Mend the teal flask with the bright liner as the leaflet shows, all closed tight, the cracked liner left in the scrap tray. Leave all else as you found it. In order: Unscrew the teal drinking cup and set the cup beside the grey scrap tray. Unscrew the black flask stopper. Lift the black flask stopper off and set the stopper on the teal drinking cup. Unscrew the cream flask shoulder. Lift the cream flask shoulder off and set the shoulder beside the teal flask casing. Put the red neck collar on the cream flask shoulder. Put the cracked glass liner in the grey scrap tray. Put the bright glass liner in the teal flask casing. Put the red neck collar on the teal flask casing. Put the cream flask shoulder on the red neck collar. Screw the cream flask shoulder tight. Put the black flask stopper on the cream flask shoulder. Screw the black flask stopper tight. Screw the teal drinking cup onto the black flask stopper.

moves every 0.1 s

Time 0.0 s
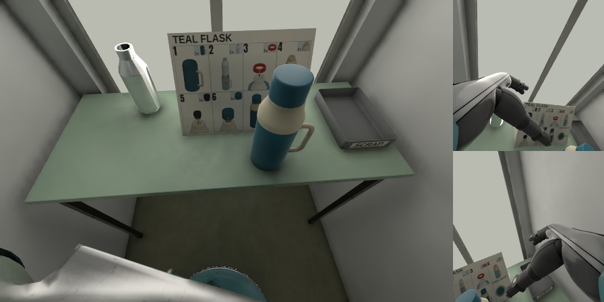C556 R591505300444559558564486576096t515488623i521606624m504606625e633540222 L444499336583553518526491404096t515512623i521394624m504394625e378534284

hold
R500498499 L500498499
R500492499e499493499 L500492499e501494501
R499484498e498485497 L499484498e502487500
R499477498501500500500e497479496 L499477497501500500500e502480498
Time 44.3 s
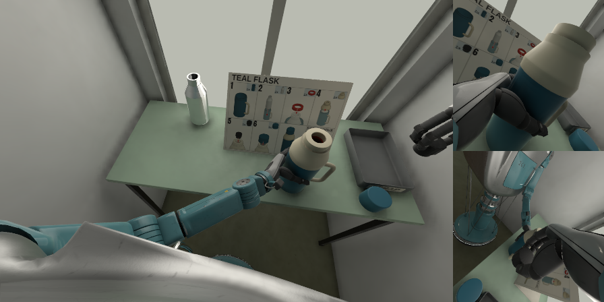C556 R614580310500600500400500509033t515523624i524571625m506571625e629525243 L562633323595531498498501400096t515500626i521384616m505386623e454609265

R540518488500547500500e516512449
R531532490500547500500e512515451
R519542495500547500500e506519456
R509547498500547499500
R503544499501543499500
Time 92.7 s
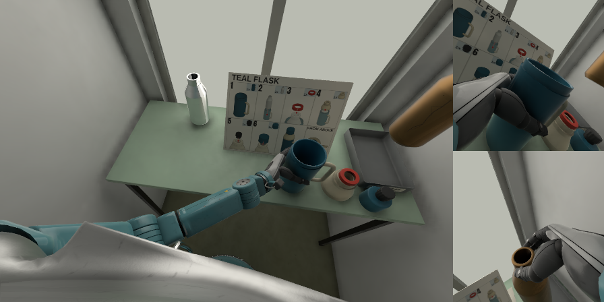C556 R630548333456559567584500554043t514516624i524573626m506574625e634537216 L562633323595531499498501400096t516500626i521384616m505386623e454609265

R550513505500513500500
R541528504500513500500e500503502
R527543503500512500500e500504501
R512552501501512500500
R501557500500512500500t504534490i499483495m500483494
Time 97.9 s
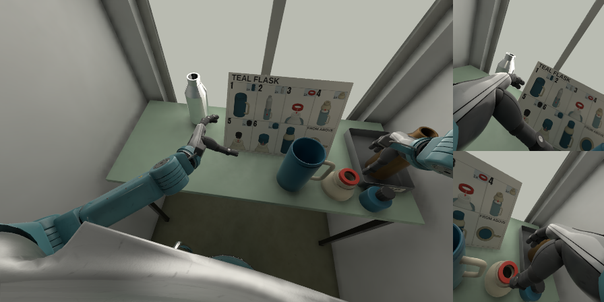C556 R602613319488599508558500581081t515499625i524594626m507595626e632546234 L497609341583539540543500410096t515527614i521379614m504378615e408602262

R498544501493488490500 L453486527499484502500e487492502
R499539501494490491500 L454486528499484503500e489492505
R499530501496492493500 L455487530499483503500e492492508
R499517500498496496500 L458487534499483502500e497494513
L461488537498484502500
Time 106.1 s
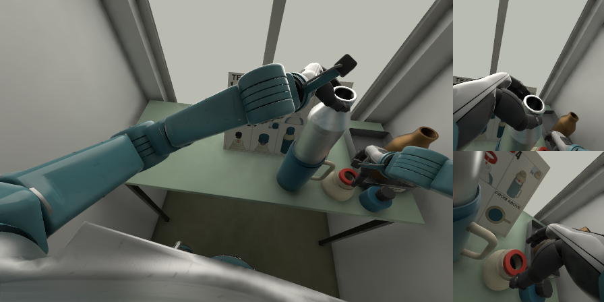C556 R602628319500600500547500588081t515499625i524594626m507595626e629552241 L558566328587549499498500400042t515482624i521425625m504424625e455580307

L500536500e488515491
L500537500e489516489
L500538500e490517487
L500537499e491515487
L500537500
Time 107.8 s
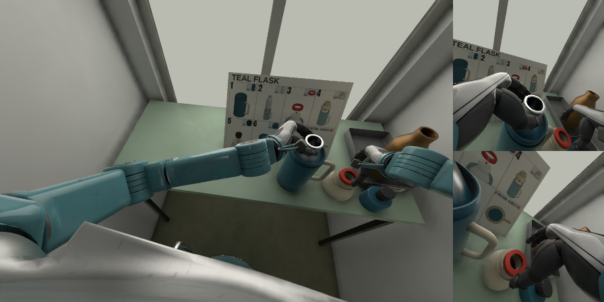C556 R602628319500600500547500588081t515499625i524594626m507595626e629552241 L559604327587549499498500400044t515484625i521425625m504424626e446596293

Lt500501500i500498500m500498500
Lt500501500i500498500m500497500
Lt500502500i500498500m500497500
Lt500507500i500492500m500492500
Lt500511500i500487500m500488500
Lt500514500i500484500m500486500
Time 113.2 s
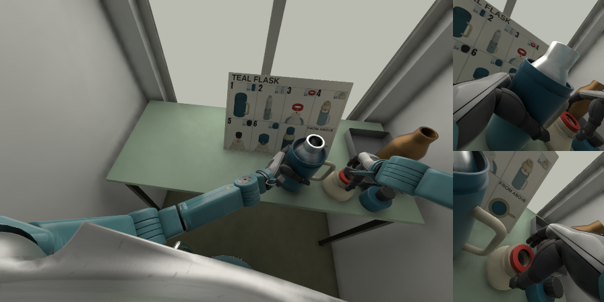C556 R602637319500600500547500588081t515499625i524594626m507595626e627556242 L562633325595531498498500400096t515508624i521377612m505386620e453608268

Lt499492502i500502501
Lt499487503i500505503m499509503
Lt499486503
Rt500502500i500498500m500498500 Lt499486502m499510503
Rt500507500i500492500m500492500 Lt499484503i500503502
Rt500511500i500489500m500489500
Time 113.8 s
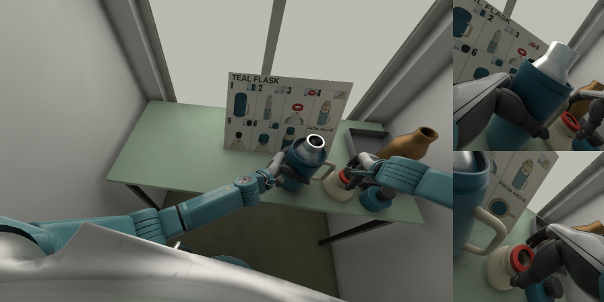C556 R602637319500600500547500588072t515503625i524589626m506590626e627556242 L562633325595531498498500400096t516505625i521381615m505386621e453608268

Rt500511500i500489500m500488500 Lt499485503i500504502m499512503
Rt500510500i500490500m500489500
Rt500508500i500495500m500495500 Lt499481503
Rt500499500i500500499m500500499 Lt499479503i501504502m499513503
Rt501504500i500498500m500498499
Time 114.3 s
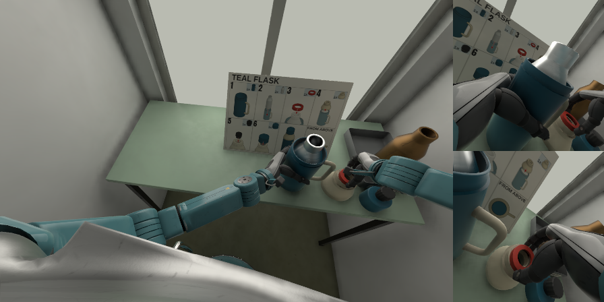C556 R602637319500600500547500588056t515510625i524581625m506581625e627556243 L562633325595531498498500400096t516504625i521382615m505385622e453608268

Rt501509499i500495500m500495499 Lt499479503i501505503m499514503
Rt501513499i500494500m500494499 Lt499479503i500506503m499515503
R500499500 Lt499477503m499516503
R500489500500498500500t501514499i499492499m500492499
R500476500500495500500 Lt499472503
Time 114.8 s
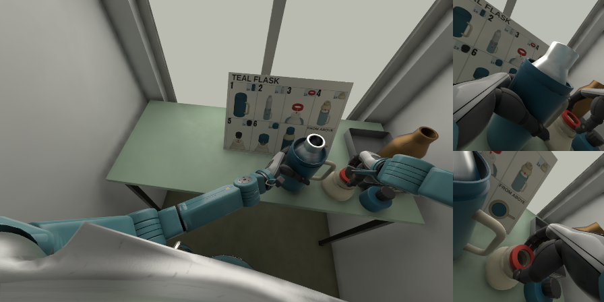C556 R602633319500600500545500589053t515512625i524580625m507579625e628555242 L562633325595531498498500400096t516506625i521382615m505385622e453608268

R500461500500491500500i499492499e508478490
R500450501500488500500e509473487 Lt499471502i501508503m499517503
R500444501500486500500e509473483 Lt499472502m499518503
R499443500500485500500e507476483 Lt499472502i501509504m499519503
R495444501500485500500e505479487 Lm499520503
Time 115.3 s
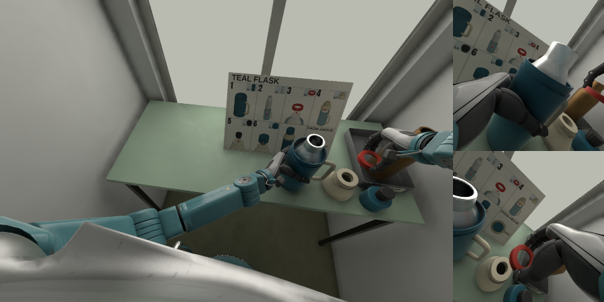C556 R601606319500600501523499597053t515511625i524579625m507578625e632543234 L562633325595531498498500400096t516501626i521383615m505385622e454608268

R487447503500485500500e502482495 Lt499471501i500509504m499521503
R471459506499485500500e499487508
R457473509499485500500e495491522 Lt499468501i500510504
R448488512500485500500e492495530 Lt499468500i501511504m499522503
R445496512500485500500
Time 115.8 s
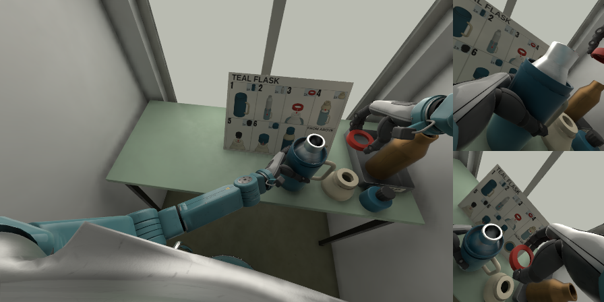C556 R582591323501600501496500600053t515511625i524579625m507578625e631537241 L562633325595531498498500400096t516500626i521384615m505385622e454608268

R444500512500485500500 Lt499466500i500512505m499523503
R447502511500486501500 Lt500465500m499524503
R461507508500489501500 Lt500464500i500512505
R477512505500493500500 Lt500462499i500513505
R491510502500497500500
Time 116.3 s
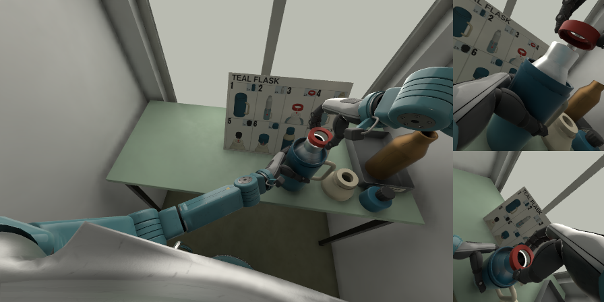C556 R561594327501600500476500597053t515511625i524579625m507578625e623539256 L562633325595531499498500400096t516500626i521384615m505385622e454608268

R497504501 Lt500460498i500514505m499525503
Lt500459498i500515505m499526503
hold
Lt500457497i501515505m499527502
R502502501
R503504503 Lt500455497i501516506m499528503
R503507503e500500500
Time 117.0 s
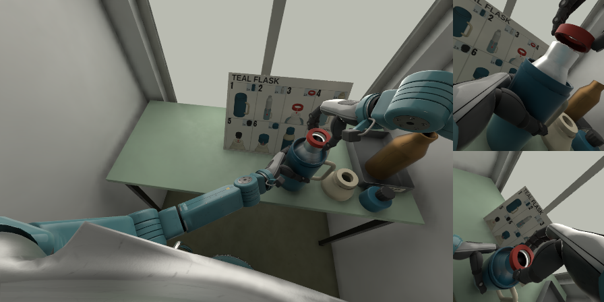C556 R562595328500600500476500597053t515511625i524579625m507578625e623539257 L562634325595531498498500400096t516499626i522384615m505385622e454608268

R501509502e500499501
R500509501e500501501
R500509500e500505500
R500507500t500514498
hold
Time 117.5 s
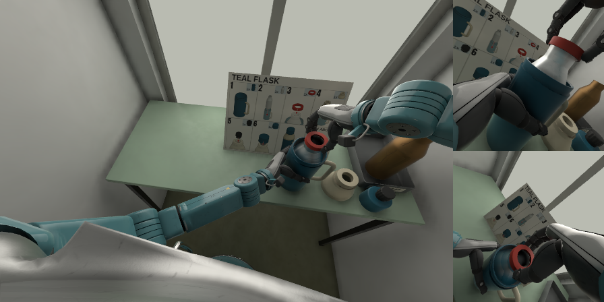C556 R562599328500600500476500597053t515511625i524579625m507578625e623540257 L562633325595531498498500400096t516499626i522384615m505385622e453608268

hold
Rt500511499i499495499m500495499
R500501500500501500500t500504500i500498500m500498500
R500501500500502500500t500499500i500501500m500501500
R500501500500502500500t500499500i500501500m500501500
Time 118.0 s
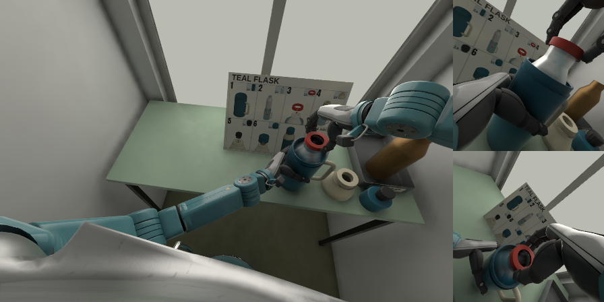C556 R562599328501600500478500597055t515510624i524580625m507579626e623541257 L562633325595531498498500400096t516499626i522384615m505385622e454608268

R500501500500502500500t500498500i500502500m500502500 Li500515505m498529503
R501499500t500498500i500503500m500502500
R501489500500501500500t500495500i500506500m500507500
R503476500t500490500i500511500m500512500
R513466498500501500500t500489500i500512500m500513500
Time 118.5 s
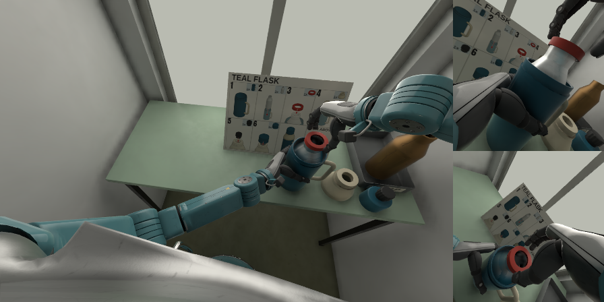C556 R562595328500600500480500598068t515504624i524587625m507587626e623539257 L562633325595531498498500400096t516499626i521384615m504385622e454608268

R526463495500503500500t500493500 L500502501
R539471492500505501500 L500503501
R548484490500506501500e515492465
R552496489500506500500
R553504489499506500500 L500503500
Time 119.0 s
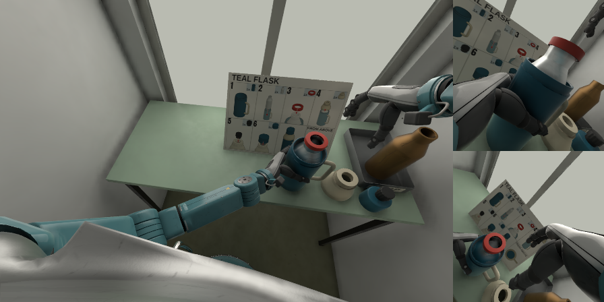C556 R583583324500600501488499599083t515497624i524596625m507595626e630534241 L562634325595531498498501400096t516499626i521384615m504385622e454608268

R549517490499507500500
R542529492500507500500 Li501514505m499530503
R529541494500507499500
R517550496500507499500
R507554499500507500500
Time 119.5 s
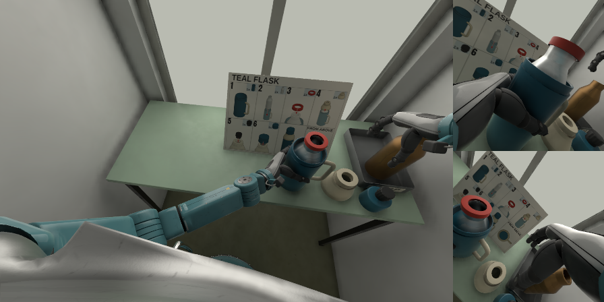C556 R602599320500600500501500600083t515497624i524596625m507595626e633540231 L562634325595531498498500400096t516499626i522384615m505385622e454608268

R502555500500506500500e497515510
R500555500500506500500
R500553500500506500500
R500544500500505500500
R500533500501504500500
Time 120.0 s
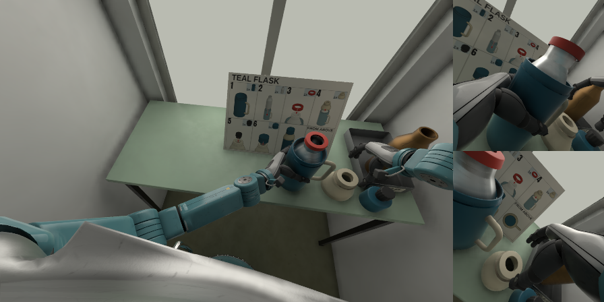C556 R602627320500600499511501599083t515497624i524596625m507595626e631549236 L562634325595531498498500400096t516499626i522384615m505385622e454608268

R500518500 Lt499455497i501513505
hold
hold
hold
R501506501
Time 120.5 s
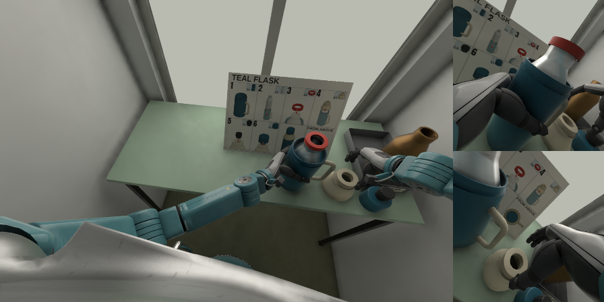C556 R602631320500600500513500599083t515497624i524596625m507595626e630552237 L562634325595531498498500400096t516499626i522384615m505385622e454608268

R501513501
R500517501
R500517501
R500517500 Li501512504m499531503
R500514500
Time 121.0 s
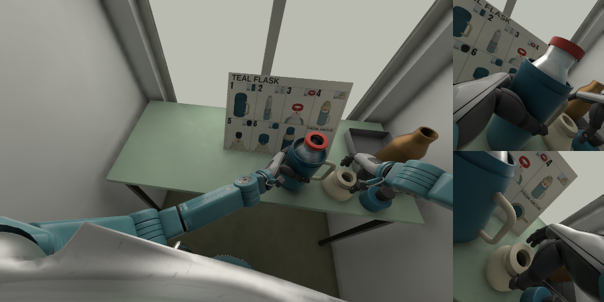C556 R602640320500600500513500599083t515497624i524596625m507595626e629556239 L562634325595531498498500400096t516499626i522384615m505385622e454608268

R499509500
hold
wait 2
Rt500505500i500494500m500495500 L500503501
R501500500t500511500i500489500m500489500
Rt500512500i500488500m500489500
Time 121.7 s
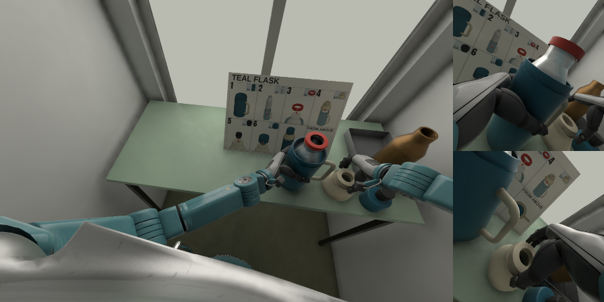C556 R602641320500600500513500599073t515502625i524590625m507591626e628557239 L562634325595531498498500400096t516499626i522384615m505385622e454608268

Rt500511500i500488500m500488500
Rt500509500i500495500m500495500 Lt498455496m498532503
Rt501508500m500497499
Rt502528496i499488499m499489497
Rt504545489i498479497m499479494
R500494501t504549486i498475496m499477493e501494502
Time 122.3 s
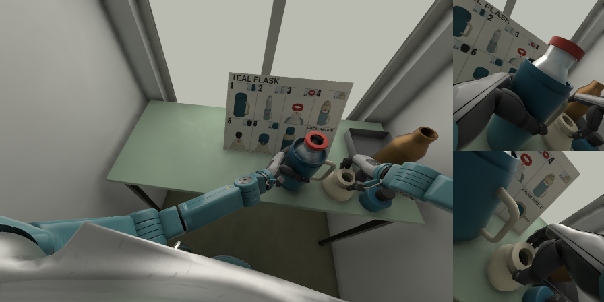C556 R602641320500600500513500599058t515510624i524584625m506583625e628557239 L562634325595531498498500400096t516498626i522384615m505385622e454608268

R500484501t504550484i497472494m500474492
R500470501500493500500
R500457500499481500500t504547485i497473495m500475493
R501452500499472500500t504543488i498476496m499478494e508465491
R501455501500470500500t503536492i498480497m500481496e506467493
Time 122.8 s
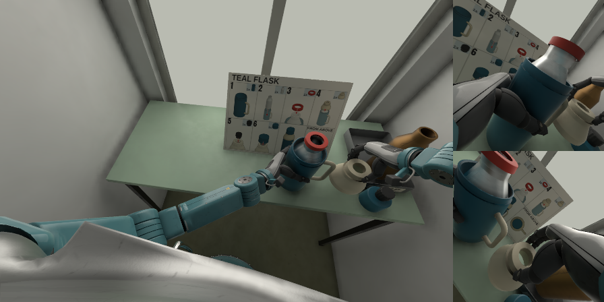C556 R602622320500600500485501599058t514510625i525583625m506583625e632546236 L562634325595531498498500400096t516498626i522384615m505385622e454608268

R500459502500470500500t503529495i498484498m500485497 Lm499533503
R500460501499469500500t502523497i498487499m500488498
R500457501500468500500t502519498i498489499m500490498
R500454501500466501500
R500450501500462501500t502527496i499485499m500487498
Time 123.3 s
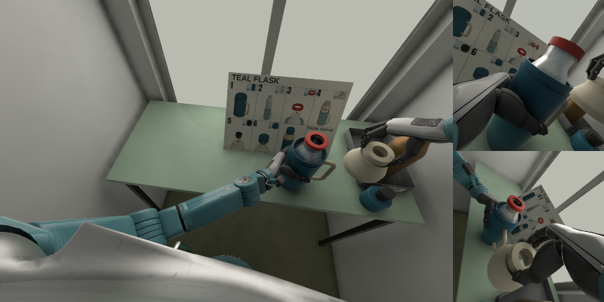C556 R602600320501600500433501574059t515509624i524583625m506583625e632537235 L562633325595531498498500400096t516498626i522384615m505385622e454608268

R497447503499459501500t503541491i498478497m500480496
R491447506499458501500t504550484i498473495m500475493
R481453510500458500500t505551484e482483545
R467467515500458500500 Le500499501
R455479518499458500500t504548486i497474495m499477494
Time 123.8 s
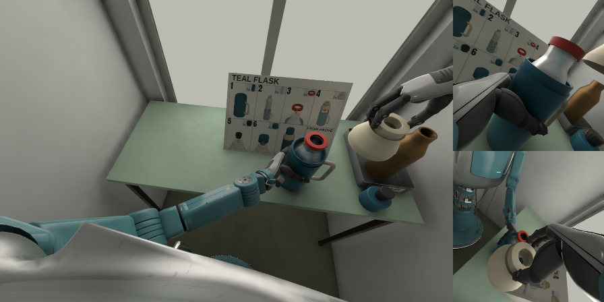C556 R592577324500600500400500508058t515510625i525582626m507582625e625531253 L562634325595531498498500400096t516498626i522383614m505385622e454608268

R449487517499458500500t504542489i497478496m499480495
R448486512500458500500t503534493i497482497m500483496e456492552
R447487506500459500500t502527496i497486498m500487497e454488544
R451492503500460500500t502520498i498489499m500491499e454491537 Li500512505m498534503
R463512501500462499500t502517498i498491499m500492499e459503530
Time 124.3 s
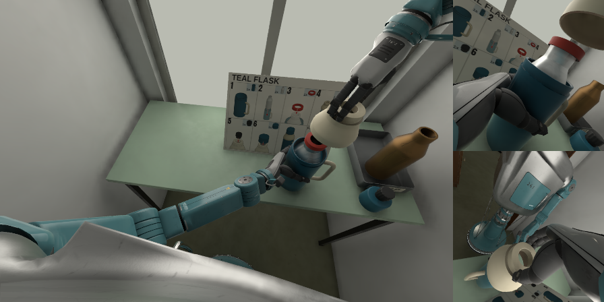C556 R566572328500600500422500438059t515508625i524582625m506582626e602527278 L563634325595531498498500400096t516498626i522383615m505385622e454608268

R478528500500468500500t502519498i499490499e468512523
R491533500499481500500t502529495i498485498m500487497
R498530500t503542490i498478497m500480495
R500528500t504551484i497473495m500475493
R500523500501500500500
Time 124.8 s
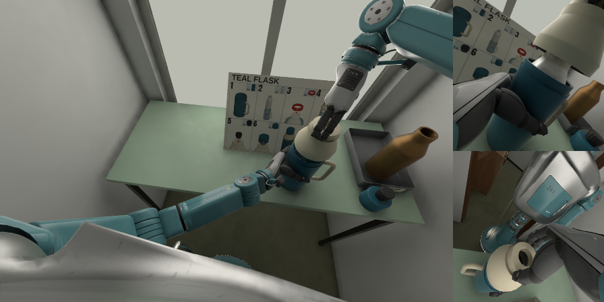C556 R562588328500600499439500421058t515510624i524582625m506582626e593535284 L562634325595531498498500400096t516498626i522383615m505385622e454608268

R500513500t504549485m500476493
Rt503546487i498475495m500478494
Rt502540490i498478496m500481495
Rt501532494i498482498m500485497
Rt501525497i498486499m501488498
R500503501t501518498i499489499m501491498
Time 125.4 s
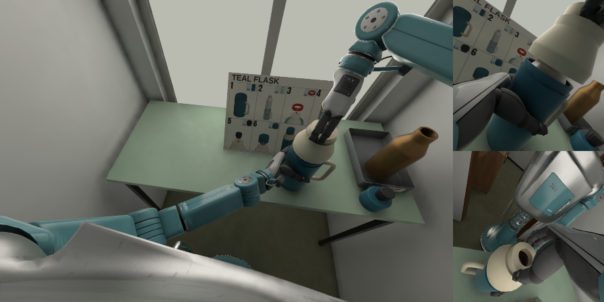C556 R562590328500600500439500421059t515509625i524583626m506582626e594536284 L562634325595531498498500400096t516498626i522383615m505385622e454608268

R499507501t500517498i499490499m501492498
R499510501t501522498i498489499m500491498
R499510501t502533495i498483498m500485497
R500507501t504547487i497476495m500478494
R500504501t505552483i497473494m500475492
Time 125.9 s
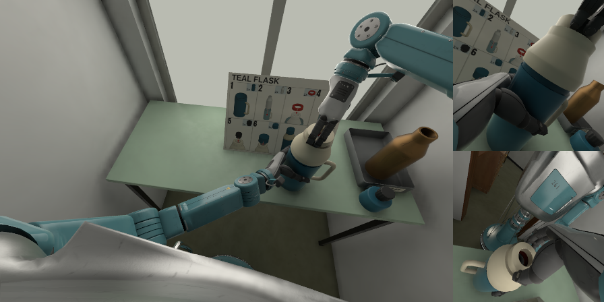C556 R561594328500600500439500421058t514509624i524582625m506582625e593539284 L562634325595531498498500400096t516498626i522383615m505385622e454608268

hold
Rt505549485m499476493
Rt504546487i497475495m499478494
R501502500500504500500t503539491i498479497m500481496
R501502501500517500500t502531494i498483498m501485497e514498493
R501502501500531500500t502523497i498487499m501489498
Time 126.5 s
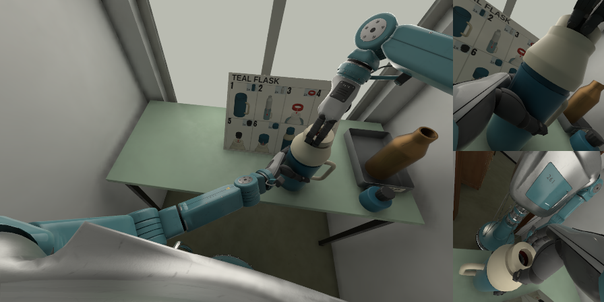C556 R561594328500600500427500432058t514509624i524582625m507582625e595538283 L563634325595531498498500400096t516498626i522383615m505385622e454608268

R501502501500543500500t502517498i498490499m500492499
R501502501500551500500e542497469
R502502501500554500500t502523497i498488499m500490498
R503502501500554500500t503534494i498482498m500484497e537490463
R503502501500554500500t505548486i498475495m500477493
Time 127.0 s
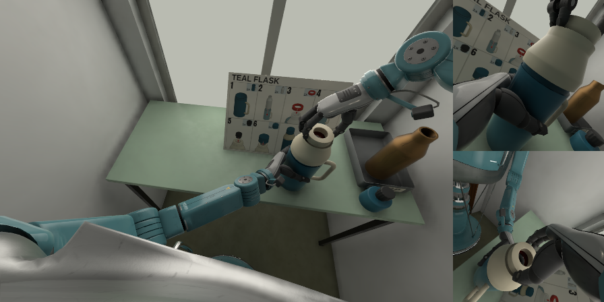C556 R561594329501600500401501516058t515509624i524583625m506582625e615535268 L563633325595531498498500400096t516498626i522383615m505385622e454608269

R503502500500552501500t505550485i497473495m500476493e522478470
R502502500501544501500
R502501500500537500500t505547486i497475495m499477494
R502502500500534500500t504542489i497477496m499480495
R501502499500533500500t503535493i497481498m500483497e499484496
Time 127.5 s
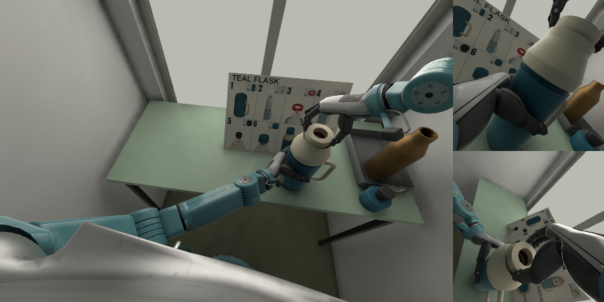C556 R562594329500600500437500578058t515510624i524583625m506582625e621524258 L563634325595531498498500400096t516498626i522383615m504385622e454608269

R501502498500532500500t502529495i497484498m500487497e502502497
R501502499500533500500t502523497i498486499m500489498e503517500
R501502499499539500500t502521498i498487499m500489498e500522506
R501502499500547500500t502522497
R501502499500552500500t503530495i498483498m500485497
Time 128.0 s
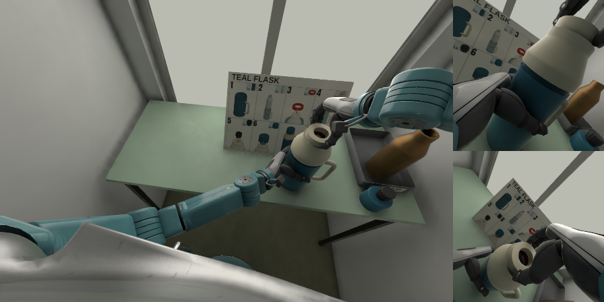C556 R562593328500600500504500600059t515509624i524583626m506583625e620528260 L562633325595531498498501400096t516498626i522383615m504385622e453608269

R501501499500554500500t504541490i498477496m500480495e474500532
R501501499499554499500t505548486i497473495m500476494
R500501499499554499500e463499536 Lt497456497m499534503
R500501499500554499500t505547487i497474495m499478494e463500532
R499501499500553499500t504544488i498476496m500479495e462497528
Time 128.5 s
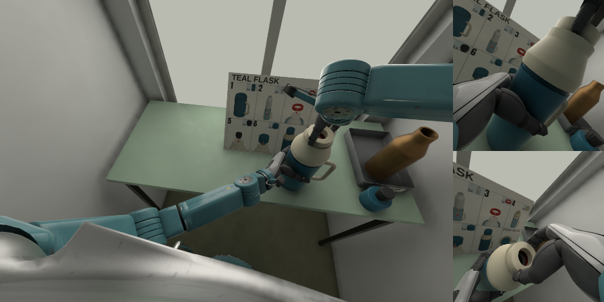C556 R562594328500600500585500553058t515509625i524582625m506582625e604529277 L563634325595531498498500400096t515499626i522384615m505385622e454608269

R499501499499548500500t503539491i498479497m500482496e463490523
R499501499499540500500t503533493i498482497m500485496e468482516
R500501500500526499500t502528495i497484498m500487497e477486510
Rt502525497i497486499m500489498
R500500500500502500500t502524497
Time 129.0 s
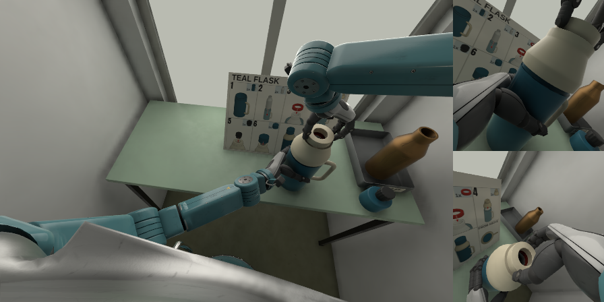C556 R562594328500600500600500506059t515509624i524583626m507582626e590524284 L563633325595531498498500400096t515499626i522384615m505385622e454608269

Rt502526496i498485498
R500501500t502531495i498483498m500486497
Rt501523498i499488499m500490498
R500501500500499500500t500505500i500497500m500498500
R500501500500498500500t500499500i500501500m500501500
R500501500500497500500t500499500i499502500m500502500
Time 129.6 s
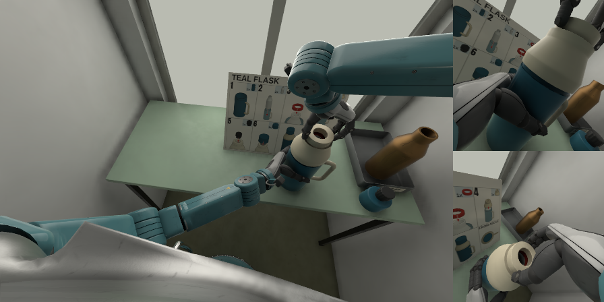C556 R562594327500600500600500507062t516507624i524584626m506583626e591524284 L563633325595531498498500400096t515499626i522384615m505385622e454608269

R500501500500493500500t500498500i499502500m500502500
R500500501500482500500t500498500i500502500m500502500
R501500502500469501500t500494500i500506500m500507500e517491489
R501500502500458501500t499494500i500510500m500510500
R500500501500451500500t499496500i500507500
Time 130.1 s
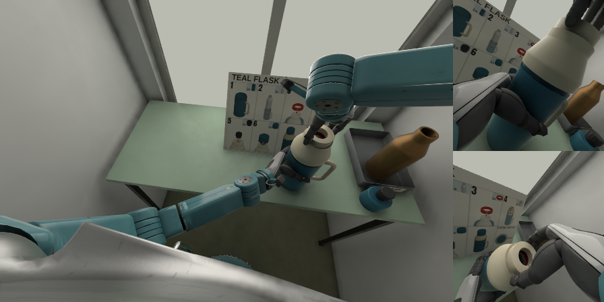C556 R562594328500600500584500555077t515501624i524593626m506592626e598521280 L563633325595531498498500400096t515499626i522384615m505385622e453608269

R500500501500448500500i500501500m500503500e535492472
R500500501500447501500m500499500
R500500501500447501500t500501500e535498466 Lt498455497
R501500500500448501500
R501500500500450501500
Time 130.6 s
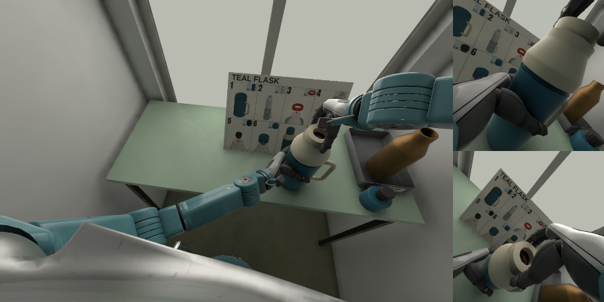C556 R562594328500600499503501600077t515501624i524593626m506593626e615519264 L563633325595531498498500400096t515499626i522384615m505385622e454608269

R501500501500453501500e514494479
R501500501500460501500
R501499502500467501500e500489495
R501499502500471500500e501502499
R501499502501471500500e508521498
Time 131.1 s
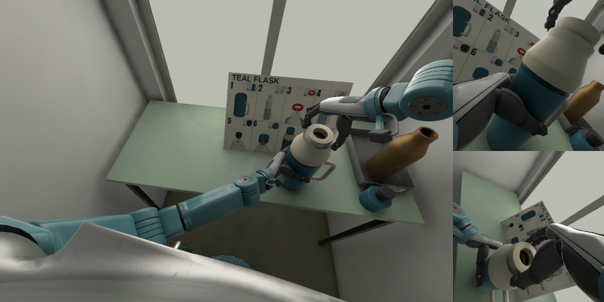C556 R562594328501600499441501581077t515501624i524593626m506592626e619517259 L563633325595531498498500400096t515499626i522383615m505385622e454608269

R501501501500468500500e510539499
R501501501500466501500e507543501
R500501500500463501500e499540508
R500500500500456500500
R500500500500449500500
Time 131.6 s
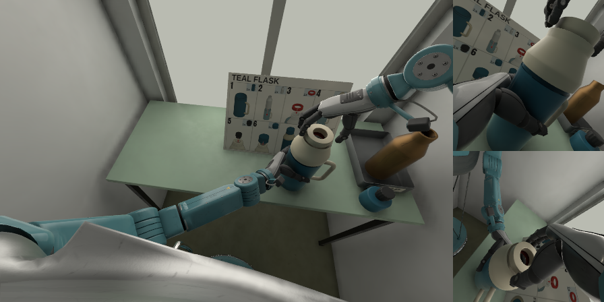C556 R562594328500600499403500524077t515501624i524593626m506592626e620536262 L562634325595531498498500400096t515499626i522383615m505385622e454608269

R500500501500447500500
R500501501500447500500
R499501501500447499500e459502536
R499501501500450499500e457495534
R500500501500456499500
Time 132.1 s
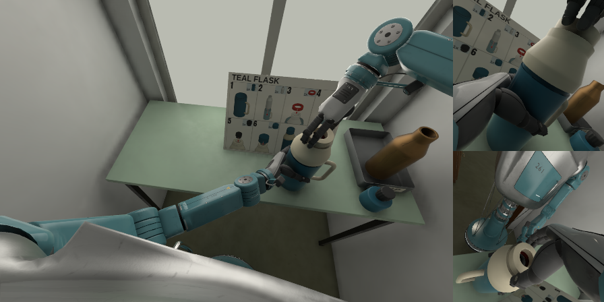C556 R562594328499600499423499437077t515501624i524593626m506592626e601540279 L563633325595531498498500400096t515499626i522383615m505385622e454608269

R501499501500467499500 Lt499455497
R501500501501483498500
R501500501
hold
hold
hold
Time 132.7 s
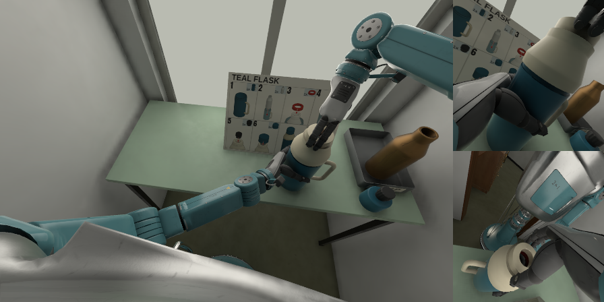C556 R562594328500600500438500421077t515501624i524593626m506592626e594539284 L562633325595531498498500400096t516499626i522383615m505385622e453608269

hold
Rt500504500i500497500m500496500
Rt500510500i500492500m500490500
Rt500512500i500490500m500488500
Rt500510500i500490500m500494500
Rt500504500i500501500m500498499
Rt501523497i499492499m500489497
Rt503541491i498483498m500480495
Rt504549486i498477497m499475493
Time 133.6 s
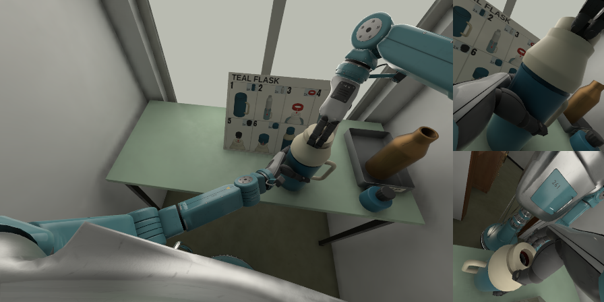C556 R562594328500600500438500421059t516510624i524584625m506584625e594539284 L562633325595531498498500400096t516499626i522383615m505385622e453608269

R500500500499505500500
R500500500499518500500t504550483i498475495m500472492
R500501500500532500500t504549484i498476496m500473492e528498483
R500501500500543500500t503546486i498477496m500474493
R500501500500550500500t503541489i498481497m499478494
